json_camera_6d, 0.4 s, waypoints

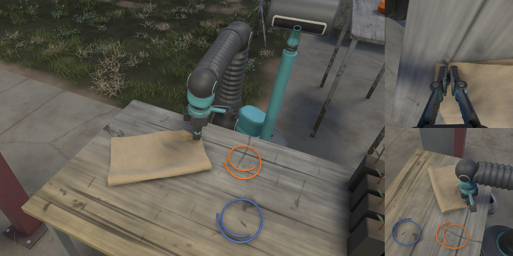R 14 22 933, -5 61 79, 5 79 -61, 5. Camera 662, 3 -74 -67
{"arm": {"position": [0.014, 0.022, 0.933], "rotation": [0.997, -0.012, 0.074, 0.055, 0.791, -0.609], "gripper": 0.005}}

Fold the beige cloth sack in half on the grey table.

{"arm": {"position": [0.014, 0.022, 0.934], "rotation": [0.997, -0.012, 0.074, 0.055, 0.788, -0.613], "gripper": 0.030}}
